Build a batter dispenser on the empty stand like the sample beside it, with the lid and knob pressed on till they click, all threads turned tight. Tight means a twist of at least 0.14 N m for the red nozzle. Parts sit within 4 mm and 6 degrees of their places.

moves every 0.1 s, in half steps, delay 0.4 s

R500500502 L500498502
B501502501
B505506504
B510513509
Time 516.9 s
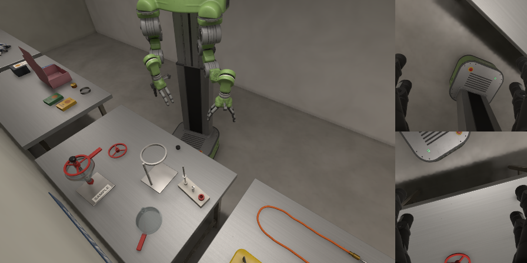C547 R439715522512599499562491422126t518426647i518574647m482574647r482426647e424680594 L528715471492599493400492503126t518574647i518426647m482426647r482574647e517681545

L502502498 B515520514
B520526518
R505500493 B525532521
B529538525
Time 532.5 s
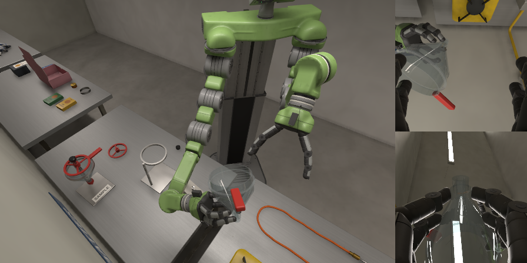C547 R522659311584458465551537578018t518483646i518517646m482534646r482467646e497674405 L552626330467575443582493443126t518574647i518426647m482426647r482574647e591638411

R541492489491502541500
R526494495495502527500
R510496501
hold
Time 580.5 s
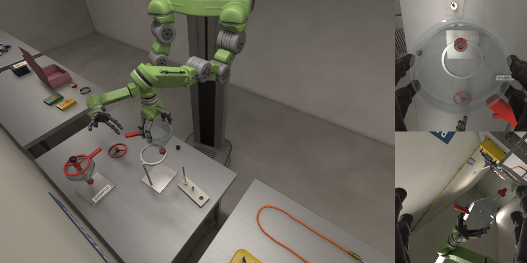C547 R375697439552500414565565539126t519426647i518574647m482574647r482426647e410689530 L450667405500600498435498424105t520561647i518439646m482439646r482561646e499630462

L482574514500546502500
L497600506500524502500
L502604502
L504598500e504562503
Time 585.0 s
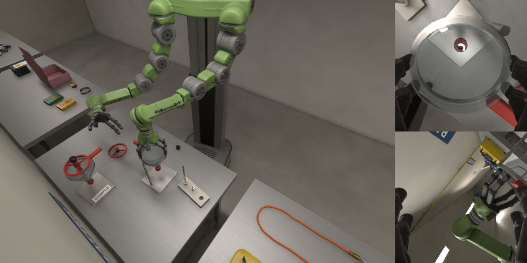C547 R375697439552500414565565539126t519426647i518574647m482574647r482426647e410690530 L436715411499600501401499486105t520561647i518439646m482439646r482561646e492657465

L502496502t500486502i500522502m500522502r500478502
Lt500501500i500499500m500499500r500501500
Lt500501500i500499500m500499500r500501500
Lt500501500i500499500m500499500r500501500
Lt500501500i500499500m500499500r500501500
L504498502t499505500i500495501m500495501r500504501
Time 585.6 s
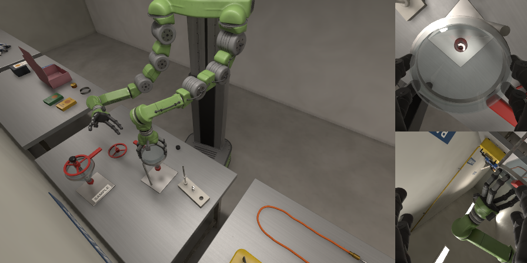C547 R375697439552500414565565539126t519426647i518574647m482574647r482426647e410690530 L436715411499600501401499486107t520562647i518439646m482438647r482562646e492657465

Lt499511499i500489500m500489500r500511500
Lt499510499i500491500m500491500
Lt499505500m500496500r500505500
hold
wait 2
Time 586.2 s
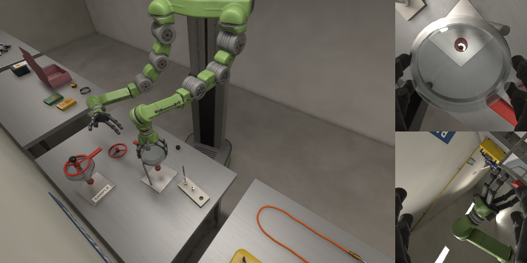C547 R375697439552500414565565539126t519426647i518574647m482574647r482426647e410690530 L436715411499600501401499486123t520570647i518430647m482430647r482569647e492657465

Lt500499500
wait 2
L504462502498500500500
L504428502494502499500t500497500i500504500m500503500r500497500
L509410505484502500500t500492500i500509500m500508500r500491500
L519422510474502499500t500489500i500512500m500512500r500488500
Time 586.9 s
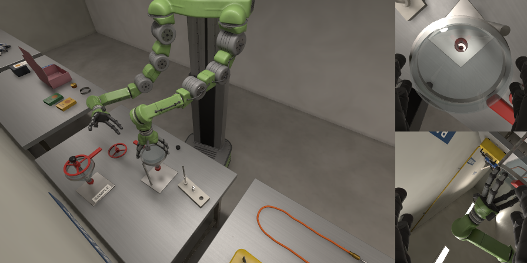C547 R375697439552500414565565539126t519426647i518574647m482574647r482426647e410690530 L436715411499600501401499486126t519574647i518425646m482426647r482574647e492657465

L532444514464504498500t500490500i500512500m500511500r500489500
L542468515459504497500t500492500i500512500m500511500r500489500
L548486516457504497500t500494500i500512500m500511500r500489500
L550492516457504497500t500495500i500512500m500511500r500489500
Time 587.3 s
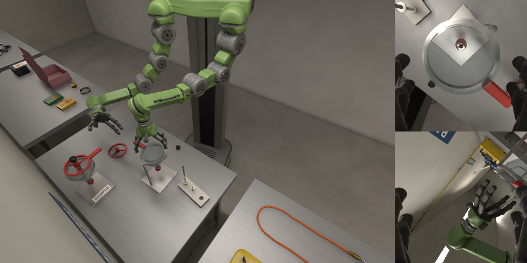C547 R375697439552500414565565539126t519426647i518574647m482574647r482426647e410690530 L437701411499600493401498487119t519568647i518432647m482432647r482568647e493654467

L552498516457504495500t500494500i500512500m500511500r500489500
L552500516457504495500t500493500i500512500m500511500r500489500
L552500516455504497500t500492500i500512500m500511500r500489500
L552502516455504497500t500491500i500511500m500511500r500489500
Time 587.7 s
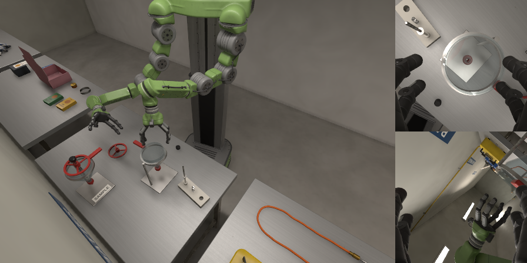C547 R375697439552500414565565539126t519426647i518574647m482574647r482426647e410690530 L445695414499594465400496491094t519557647i518447647m482446647r482554647e501661479

L554504516457504497500t500491500i500505500m500505500r500490500
L552508514457504497500t500491500i500504500m500505500r500495500
L550514514457504497500t500491500m500504500r500497500
L550518512457504497500t500496499i500508499m500508499r500492499
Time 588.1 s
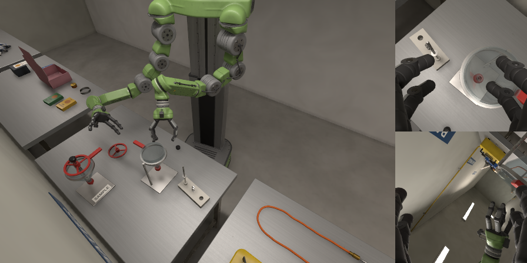C547 R375697439552500414565565539126t519426647i518574647m482574647r482426647e410690530 L456694416499578438400495496071t519548647i518462647m482459647r482541647e513674493

L548524512455504497500t500480495i500530491m500531491r500469491
L546532513455504497500t500496500i500499500m500501500r500501500
L542546511455504497500
L535562510458504499500m500485503r500516503
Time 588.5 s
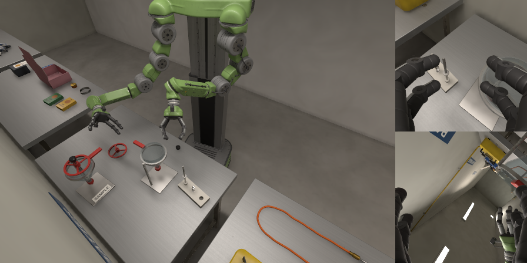C547 R375697439552500414565565539126t519426647i518574647m482574647r482426647e410690530 L466695418498556418400496500054t519537647i518467647m482466647r482534647e529684505

Re498482498 L523586505462504499500
L512604501468504498500t500501500i500498500
L505602491474504499500
L502588484480502500500
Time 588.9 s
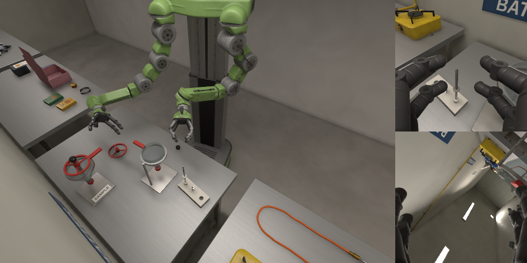C547 R375697439552500414565565539126t519426647i518574647m482574647r482426647e410690530 L474702420496528404400498504044t519531647i518471646m482472646r482529646e544691514

L500552470488500501500
L500524464
L503506473
hold
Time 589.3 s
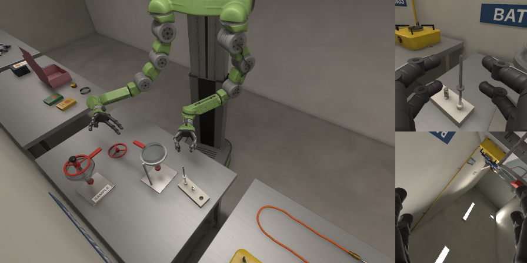C547 R375697439552500414565565539126t519426647i518574647m482574647r482426647e410688529 L476721419493507400400500507049t519532647i518468646m482468646r482532646e548696515

hold
hold
L499502478t500497500i500502500m500503500r500497500e489508493
Re500500498 L498506454498502500500t500491500i500508500m500508500r500492500
